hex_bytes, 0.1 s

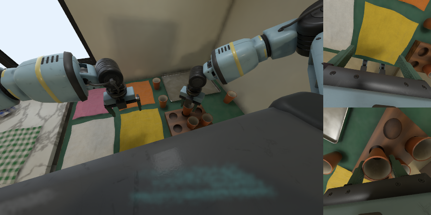R 150 496 359, 1 100 -1, 87 -1 -50, 59. L -161 418 280, 0 100 0, 96 0 29, 110. Base. Camera 608, 0 81 58, 100 0 0

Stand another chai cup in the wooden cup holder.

7FE8008488008008007C4800800800800800800000800800800
